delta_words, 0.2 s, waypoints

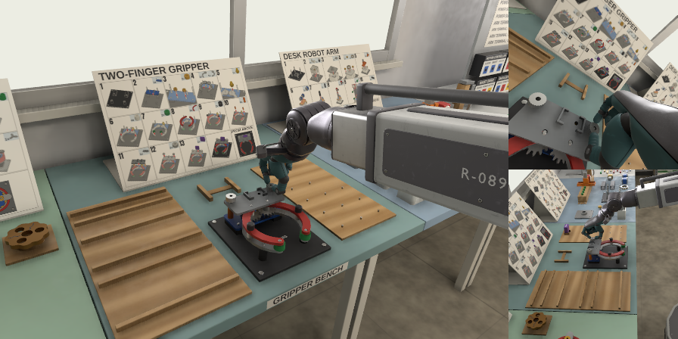R 58 446 733, 0 100 1, -35 -1 94, 0, tips 12 33 105, 18 64 104, 7 33 70, -8 28 65, -17 31 56. Base. Camera 510, 2 48 88, 100 -5 0

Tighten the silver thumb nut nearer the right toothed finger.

R down 1 tipaway 0 open 5t500496500i500504500m500500500r500500500l501500501 B500500500
